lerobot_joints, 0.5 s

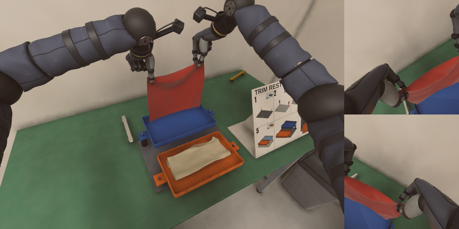R joints 87 17 -57 61 68 -79 15, 696 -58 334, -6 11 -99, 89 45 0, 0, tips 14 32 124, 19 46 124, 6 45 63, -10 43 56, -22 42 51. L joints 97 29 -82 94 60 -96 90, 615 109 314, 5 -11 -99, -89 -45 0, 1, tips 15 -26 124, 19 -40 122, 7 -45 63, -10 -43 56, -22 -42 51. Torso joints 751. Base. Head 3 45. Camera 132 4 615, 71 4 -71, 5 -100 0
{"right_j1.pos": 86.9, "right_j2.pos": 16.6, "right_j3.pos": -56.9, "right_j4.pos": 61.3, "right_j5.pos": 68.5, "right_j6.pos": -78.9, "right_j7.pos": 14.9, "right_grip.pos": 0, "right_thumb_x.pos": 13.9, "right_thumb_y.pos": 31.8, "right_thumb_z.pos": 124.4, "right_index_x.pos": 18.5, "right_index_y.pos": 46.0, "right_index_z.pos": 123.7, "right_middle_x.pos": 6.3, "right_middle_y.pos": 45.0, "right_middle_z.pos": 62.7, "right_ring_x.pos": -9.9, "right_ring_y.pos": 43.1, "right_ring_z.pos": 55.9, "right_little_x.pos": -22.3, "right_little_y.pos": 41.6, "right_little_z.pos": 50.7, "left_j1.pos": 97.4, "left_j2.pos": 28.7, "left_j3.pos": -81.7, "left_j4.pos": 94.0, "left_j5.pos": 60.2, "left_j6.pos": -95.6, "left_j7.pos": 89.8, "left_grip.pos": 2, "left_thumb_x.pos": 15.0, "left_thumb_y.pos": -26.2, "left_thumb_z.pos": 124.0, "left_index_x.pos": 19.0, "left_index_y.pos": -40.3, "left_index_z.pos": 121.7, "left_middle_x.pos": 6.5, "left_middle_y.pos": -45.0, "left_middle_z.pos": 62.7, "left_ring_x.pos": -10.5, "left_ring_y.pos": -43.2, "left_ring_z.pos": 55.7, "left_little_x.pos": -22.1, "left_little_y.pos": -42.2, "left_little_z.pos": 50.7, "t1.pos": 751.3, "forward.pos": 0.0, "left.pos": 0.0, "turn_left.pos": 0.0, "pan.pos": 3.0, "tilt.pos": 44.9}

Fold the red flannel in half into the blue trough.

{"right_j1.pos": 82.0, "right_j2.pos": 17.3, "right_j3.pos": -58.3, "right_j4.pos": 62.3, "right_j5.pos": 66.8, "right_j6.pos": -74.2, "right_j7.pos": 14.5, "right_grip.pos": 0, "right_thumb_x.pos": 15.7, "right_thumb_y.pos": 46.3, "right_thumb_z.pos": 119.6, "right_index_x.pos": 19.8, "right_index_y.pos": 33.4, "right_index_z.pos": 117.3, "right_middle_x.pos": 6.3, "right_middle_y.pos": 45.0, "right_middle_z.pos": 62.6, "right_ring_x.pos": -10.1, "right_ring_y.pos": 43.3, "right_ring_z.pos": 55.3, "right_little_x.pos": -22.0, "right_little_y.pos": 41.6, "right_little_z.pos": 50.5, "left_j1.pos": 92.2, "left_j2.pos": 29.4, "left_j3.pos": -83.6, "left_j4.pos": 94.8, "left_j5.pos": 55.8, "left_j6.pos": -91.6, "left_j7.pos": 91.9, "left_grip.pos": 0, "left_thumb_x.pos": 16.5, "left_thumb_y.pos": -42.2, "left_thumb_z.pos": 119.8, "left_index_x.pos": 19.9, "left_index_y.pos": -30.2, "left_index_z.pos": 116.7, "left_middle_x.pos": 6.6, "left_middle_y.pos": -45.0, "left_middle_z.pos": 62.6, "left_ring_x.pos": -10.7, "left_ring_y.pos": -43.5, "left_ring_z.pos": 55.5, "left_little_x.pos": -21.5, "left_little_y.pos": -41.5, "left_little_z.pos": 51.2, "t1.pos": 752.4, "forward.pos": 0.0, "left.pos": 0.0, "turn_left.pos": 0.0, "pan.pos": 3.1, "tilt.pos": 44.9}
